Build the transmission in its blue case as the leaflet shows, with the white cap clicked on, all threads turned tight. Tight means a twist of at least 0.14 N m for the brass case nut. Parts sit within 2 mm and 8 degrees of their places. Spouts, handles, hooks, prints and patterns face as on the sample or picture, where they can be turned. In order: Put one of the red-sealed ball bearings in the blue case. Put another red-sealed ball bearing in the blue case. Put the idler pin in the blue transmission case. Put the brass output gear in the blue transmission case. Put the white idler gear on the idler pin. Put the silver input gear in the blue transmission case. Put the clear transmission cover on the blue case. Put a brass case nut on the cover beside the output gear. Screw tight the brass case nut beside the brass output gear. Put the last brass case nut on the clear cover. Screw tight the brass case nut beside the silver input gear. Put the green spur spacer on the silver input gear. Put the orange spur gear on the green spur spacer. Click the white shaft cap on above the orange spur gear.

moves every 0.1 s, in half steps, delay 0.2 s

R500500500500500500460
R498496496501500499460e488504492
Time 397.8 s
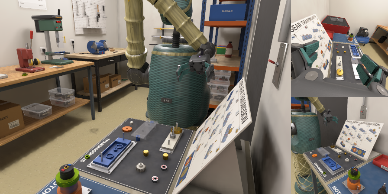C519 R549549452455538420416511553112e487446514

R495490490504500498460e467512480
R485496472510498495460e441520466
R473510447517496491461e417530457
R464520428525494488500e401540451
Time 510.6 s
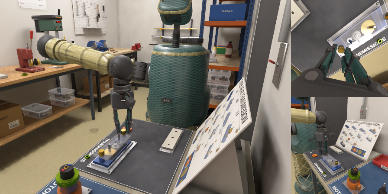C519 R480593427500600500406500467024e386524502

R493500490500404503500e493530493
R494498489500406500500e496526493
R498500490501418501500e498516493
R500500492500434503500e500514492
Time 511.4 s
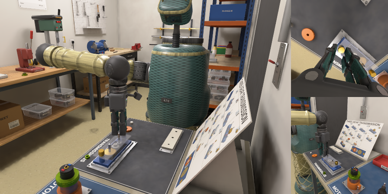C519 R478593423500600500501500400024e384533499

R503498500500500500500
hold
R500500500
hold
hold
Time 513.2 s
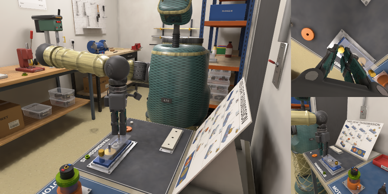C519 R478593423500600500494500400018e385532499

R507504510500600497500
R509504508501600499500
R513504507501602499500
R514504505500602500500e510476498
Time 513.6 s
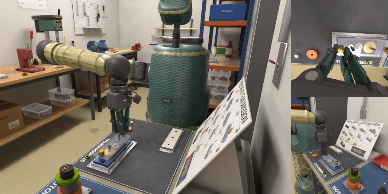C519 R479593426500600500432500427018e385528501

R514504502500602500500e513476495
R514504500500602497500e514474497
R514504497500602497500e515472495
R513504495500602497500e518468495
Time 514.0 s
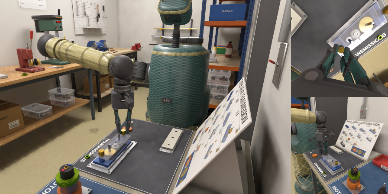C519 R481593427499600500400499495018e388522501

R511504491500602497500e518470495
R510504490500602497500e518472495
R508504488500602497500e518470495
R507504487499604499500e521468495
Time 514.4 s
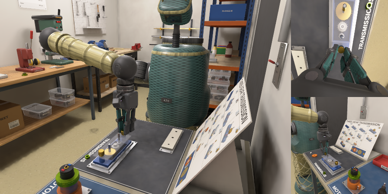C519 R484593426500600500426500567018e392514500

R504504487499604499500e521468498
R501504487500594497500e518470501
R498504490499576499500e516476501
R498504493500552500500
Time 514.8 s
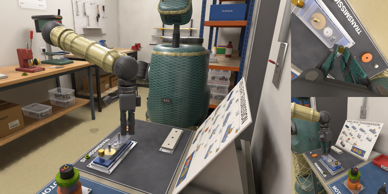C519 R485593423500600500495500600018e396507499

R500504497500528500510
R500504500500510500507
R500504500500502500500
hold
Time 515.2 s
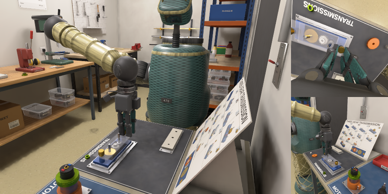C519 R485593422500600500536500593018e399503499

hold
R503498503500480500500
R503498506500448500500
R502500510500420500500e480530501
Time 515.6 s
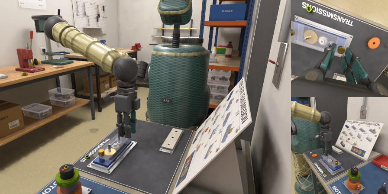C519 R485593422500600500537500593027e399503499

R499500513500402500500e475538501
R496500513500396500500e476538502
R495498511500398503500e477534504
R495500511500398503500e480534503
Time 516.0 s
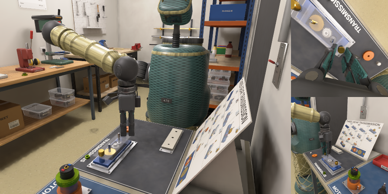C519 R485593424500600500483500599025e395509499

R493500510501398501500e479534505
R489500509500398500500e480534506
R487500505500398500500e480532506
R487500502501398501500e483530503
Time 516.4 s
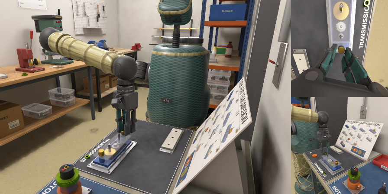C519 R484593426500600500418500558025e391516500

R489500500500400503500e489528500
R489500498499400501500e487530502
R489498495501398501500e487532499
R488498492501398501500
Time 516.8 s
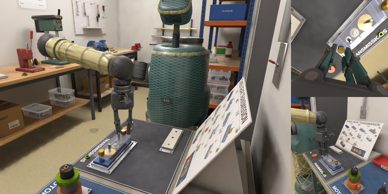C519 R481593427500600500401500485025e387523501

R493500490501398501500
R494500492499400501500
R495500490499406501500e496526493
R497500489501420501500
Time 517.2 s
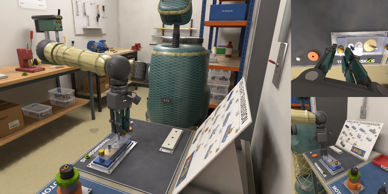C519 R478593425500600500441500420025e385529501

R500500492501440501500
R501500496500466500500
R501498499500486500500
R500498500500496500500
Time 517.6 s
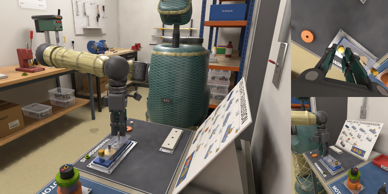C519 R478593423500600500497500400025e385533499

hold
hold
hold
hold
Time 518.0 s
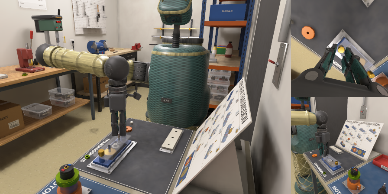C519 R478593423500600500504500400025e384533499

R501500499500500500482
hold
hold
hold
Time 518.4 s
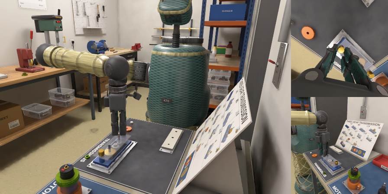C519 R478593423500600500504500400018e385533499

R501500501499502501500
R500502503500526500500
R502504507500558500500
R503504511500582500500e499488507
R506504511500592500500e500488506
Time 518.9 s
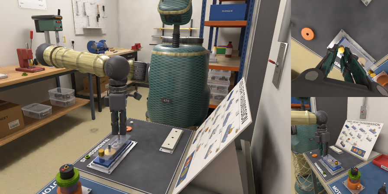C519 R478593423500600500495500400017e385532499

R507506510500596497500
R510506510500598497500
R512504508501598499500
R513504507501600499500e511476497
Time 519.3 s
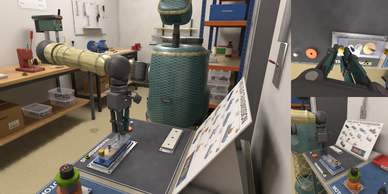C519 R479593425500600500435500424017e385529501

R514504502501602499500e513476495
R516504501501600499500e514474494
R516504498501602499500e514476494
R514504497500602497500
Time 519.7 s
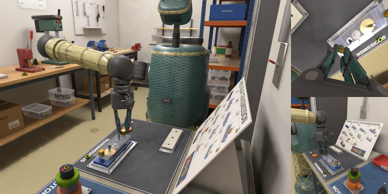C519 R481593427500600500400500490017e387522501

R513504493500602497500
R511504491500602497500
R510504490500602497500e520472494
R508504488500602497500e520474494
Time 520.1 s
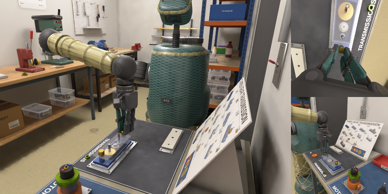C519 R484593426500600500422500563017e391515500

R505504486500604497500e521470495
R504504487499598499500e518470498
R501504490499582499500
R500504492499560499500
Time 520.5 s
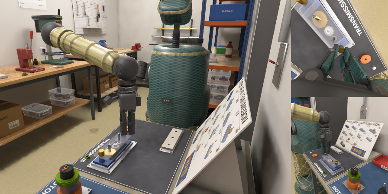C519 R485593423500600500489500599017e396508499

R500504494499536499500
R501504499500516500510
R501504499500506500508
hold
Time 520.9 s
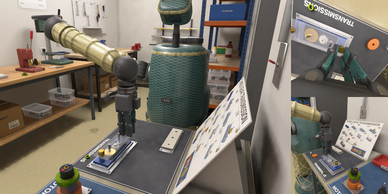C519 R485593422500600500535500594017e399503499

hold
R501498501500486500500
R503500506500456500500
R502500510500428500500e480530501
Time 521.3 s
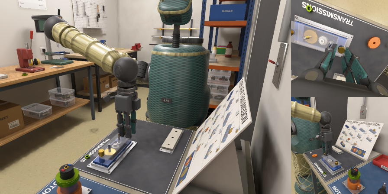C519 R485593421500600500538500593025e399503499

R499500513500408500500e476538502
R498500514500398500500e479536502
R498498511500398503500e479534502
R495500511500400503500e479534502
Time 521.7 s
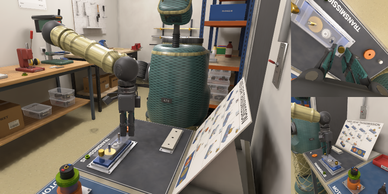C519 R485593423500600500489500599025e395509499

R492500512501398501500e479534505
R489500509500398500500e480534506
R489500506500400500500e482530508
R487500502501398501500e483532503
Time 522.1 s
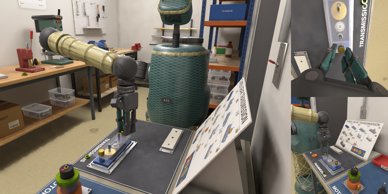C519 R484593426500600500422500562025e391516500

R489500500500398503500e486532500
R489500498501400501500e487528502
R487498496501398501500e487528502
R487498493500400500500e490524502
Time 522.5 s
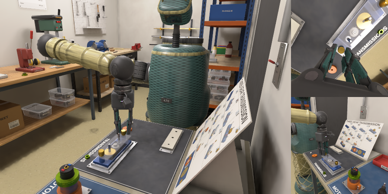C519 R481593427500600500400500490025e387523501

R491500492499402501500e491526497
R494500492499404501500e496526493
R495500490501404501500e497524492
R497500489501414501500
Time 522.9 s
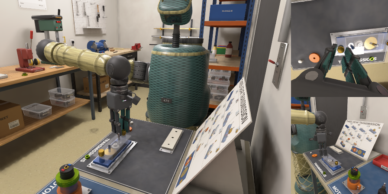C519 R479593425500600500435500424025e385529501

R498500490499430501500
R500500494499454501500
R500498497500478500500
R501498499500492500500
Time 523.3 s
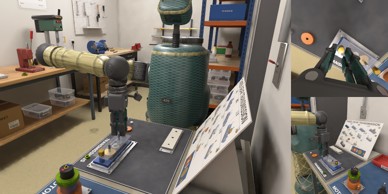C519 R478593423500600500493500400025e384533500

hold
hold
hold
R500500500500500500482
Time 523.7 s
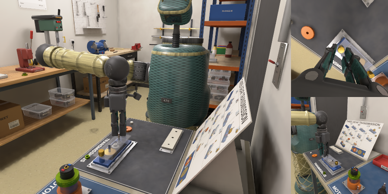C519 R478593423500600500504500400025e384533499

hold
hold
hold
R501500501500512500500
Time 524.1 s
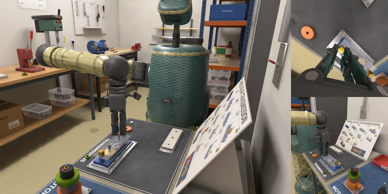C519 R478593423500600500504500400018e384533499

R503504506500542500500
R503504508500570500500e502490504
R505504510501588499500e500488506
R507504510501596499500e503480506
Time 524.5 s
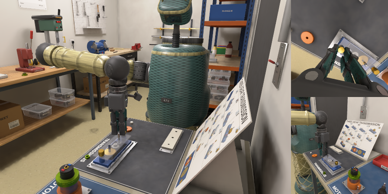C519 R478593424500600500482500402018e384532500

R510504510500598500500e504478504
R512504508500598500500e506478503
R513504507500598497500e506478503
R513504504500598497500e510478498
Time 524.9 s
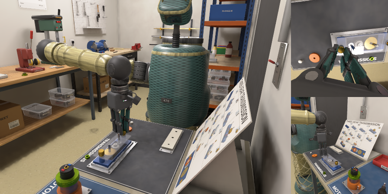C519 R479593426499600500422499438018e385528501

R514504502500600497500
R516504498501600499500
R515504495501602499500
R514504494500602497500e517474494
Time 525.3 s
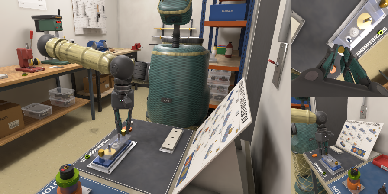C519 R482593427500600500400500507018e387522501

R514504491499602499500e515478492
R512504490499602499500
R510504487500602497500
R507504487500604497500
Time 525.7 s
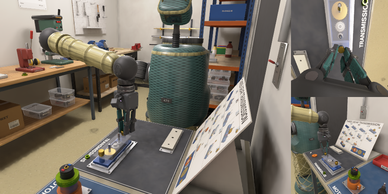C519 R484593426499600500434499575018e391516500

R505504486499606499500e518470498
R502504486499594499500
R501504490499574499500
R500504494499548499500
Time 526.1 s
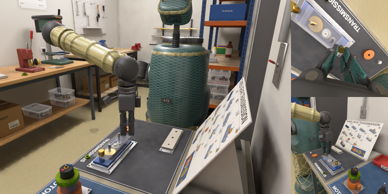C519 R485593423499600501506499600018e396508499

R500504497499526499510
R501504499499512499507
hold
hold
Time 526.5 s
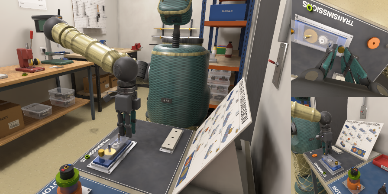C519 R485593422500600500537500593026e398504499

R500500500500498500500
R500500503500476500500
R502500507499444501500e487522499
R503500511500418503500
R502500513501404501500
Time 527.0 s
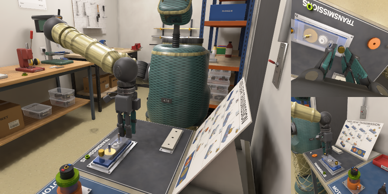C519 R485594422500600500530500595025e398505499

R496498513500396500500e476540502
R493498513500396500500e475540504
R492500512501398501500e479534505
R493500510500398503500e482532505
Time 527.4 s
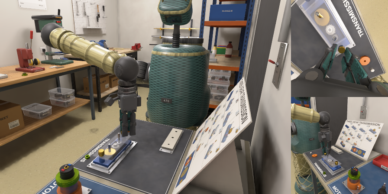C519 R485593424500600500462500592025e394512499

R490500507501400501500e482532505
R487500505500400500500e482532505
R487500502500398500500e483534503
R489500500500400503500e487528502
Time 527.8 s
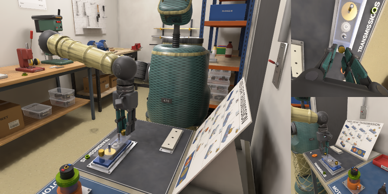C519 R483593427500600500408500539025e389519500

R489500498500404503500e489528500
R489498495501402501500
R488498492501402501500
R491500492500404500500
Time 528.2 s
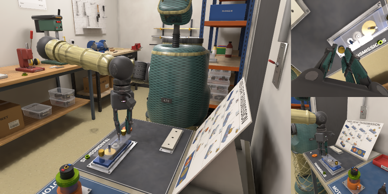C519 R480593427500600500406500465025e386526501

R494500489500404500500e494526495
R495500490500406503500e495530490
R498500490500420503500e498522490
R500500492500438500500e500512494
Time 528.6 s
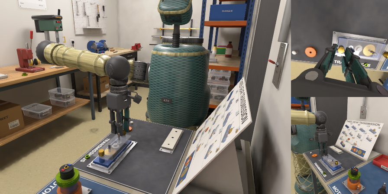C519 R478593425500600500454500411025e384531500

R500498494500462500500
R500500497500482500500
hold
R501500501500498500500
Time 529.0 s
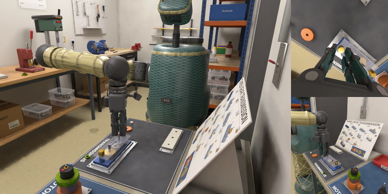C519 R478593423500600500501500400025e384534499

hold
hold
R500500500500500500482
hold
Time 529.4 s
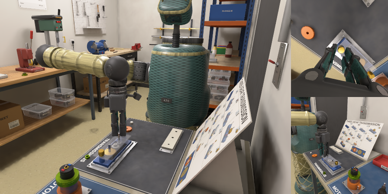C519 R478593423500600500504500400025e384534499

hold
hold
R501500501500508500500
R502502504500538500500
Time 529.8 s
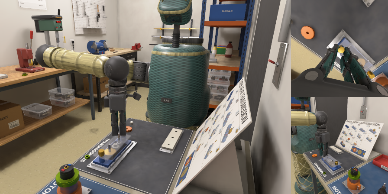C519 R478593423500600500504500400017e384534499

R503504508500566500500
R505504510500584500500e500488506
R506504511500594500500
R509504511499598499500
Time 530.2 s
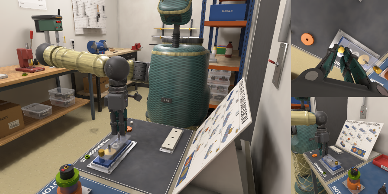C519 R478593424500600500477500403017e384532500

R510504510499598499500
R513504507501598499500e507482498
R514504505501598499500
R514504502501598499500
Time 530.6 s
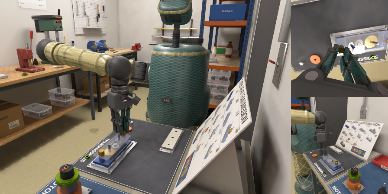C519 R479593426500600499419499442017e385527501

R514504500500600497500
R514504497500602497500e515474495
R514504494500602497500e515476492
R513504493500602497500e518472492
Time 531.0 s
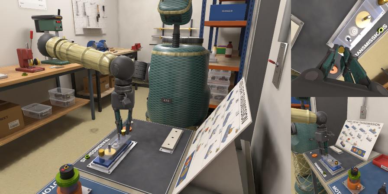C519 R482593427500600500401500513017e388521501

R512504490500602497500e520470494
R510504487500602497500e518472495
R507504487499604499500e520468497
R505504486499606499500e520468497
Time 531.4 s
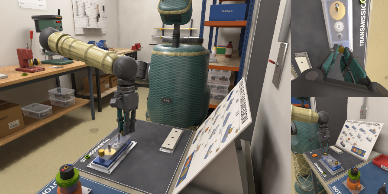C519 R485593425499600500438500578017e392514499

R502504486499596499500e517472499
R501504490499578499500e514476500
R500504492499556499500
R501504496499532499500
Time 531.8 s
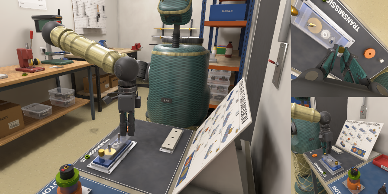C519 R485593423499600501510500599017e397507499

R501504499499512499510
R501504499499504499508
hold
hold
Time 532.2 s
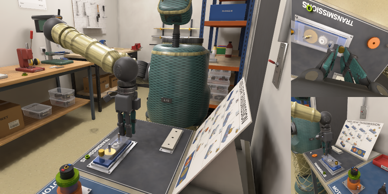C519 R485593422500600500537500593018e398505499

R502498504500482500500
R502498507500450500500
R502500510500422500500e483530501
R502500513500404503500e479536499
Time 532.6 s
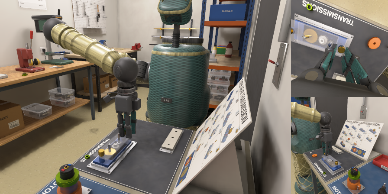C519 R485594422500600500532500595025e398505499

R499500513500398503500e476536502
R496500513501398501500
R492500512501398501500
R490500510500398500500e479534508
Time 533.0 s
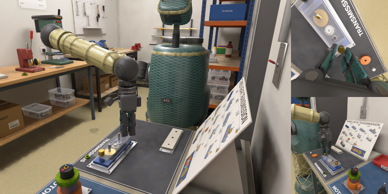C519 R485594424500600500466500594025e394512499

R489500509500398500500e482536505
R487498505501400501500e482532505
R487498502500400503500e483532503
R489500500500400500500
